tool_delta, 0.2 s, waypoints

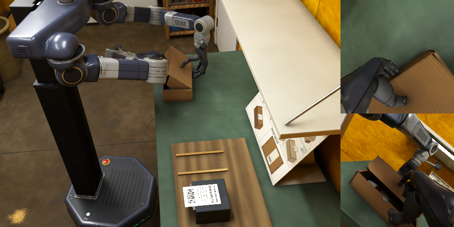R -101 920 1346, 49 85 16, 81 -52 26, 41, tips 15 8 117, 15 86 119, 6 43 74, -10 41 66, -21 39 60. L 44 943 1347, -70 71 3, -71 -70 2, 65, tips 15 -7 125, 21 -87 126, 4 -87 126, -12 -87 121, -28 -90 109. Base. Camera 1870, -3 67 74, 100 5 0

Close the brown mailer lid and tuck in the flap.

R501490510496500500499t500500499i500499500m500500500r500500499l500500500 L499499506500500500501t500501500i500500500m500500500r500500500l500500500 B500500500
